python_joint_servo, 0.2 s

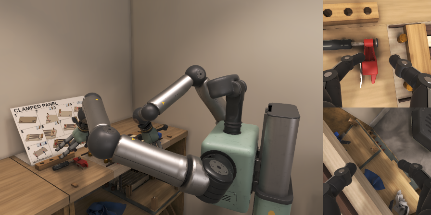R joints 150 -11 -130 100 -75 60 38, 429 -80 921, -9 -48 -87, -66 68 -32, 65, tips 0 -42 145, 23 103 129, 0 40 146, -23 103 129. L joints 115 30 -96 77 -69 7 -149, 729 131 953, 49 -26 -83, -36 -93 8, 38, tips 0 28 145, 23 -102 129, 0 -27 147, -23 -102 129. Torso joints 501. Base. Camera -66 885 1413, 42 -87 -24, -90 -44 1
right.servo_j([2.619, -0.193, -2.262, 1.741, -1.306, 1.045, 0.665])
right.gripper.move(0.065)
right.move_thumb(0.000, -0.042, 0.145)
right.move_index(0.023, 0.103, 0.129)
right.move_middle(0.000, 0.040, 0.146)
right.move_ring(-0.023, 0.103, 0.129)
left.servo_j([2.000, 0.531, -1.668, 1.341, -1.210, 0.121, -2.597])
left.gripper.move(0.038)
left.move_thumb(0.000, 0.028, 0.145)
left.move_index(0.023, -0.102, 0.129)
left.move_middle(0.000, -0.027, 0.147)
left.move_ring(-0.023, -0.102, 0.129)
torso.move(0.501)
base.move(0.000, 0.000, 0.000)

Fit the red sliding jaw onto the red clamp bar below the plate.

right.gripper.move(0.066)
right.move_thumb(0.000, -0.043, 0.145)
left.servo_j([2.012, 0.457, -1.754, 1.382, -1.224, -0.085, -2.556])
